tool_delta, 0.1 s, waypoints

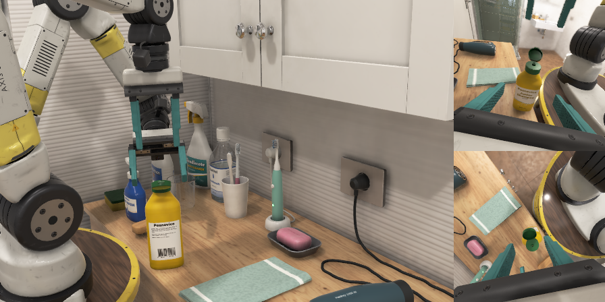R -147 253 995, 0 100 0, -99 0 -15, 61. L -169 370 1122, 14 47 -87, -99 0 -16, 101. Camera 549, -1 27 96, 100 4 0

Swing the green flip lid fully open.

done
